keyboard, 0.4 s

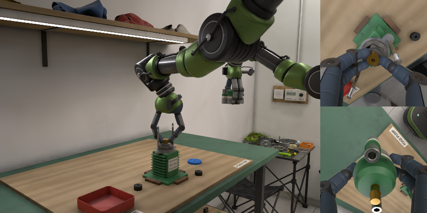R 300 116 1172, 0 100 0, 14 0 -99, 49, tips 0 -33 145, 12 34 146, -12 33 146. L 20 221 916, -7 100 0, 100 7 -3, 15, tips 0 18 144, 12 -15 146, -12 -14 146. Base. Camera 366, 0 12 99, 100 0 0

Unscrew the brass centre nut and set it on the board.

R> x15 L> a1 f1 e49 z2
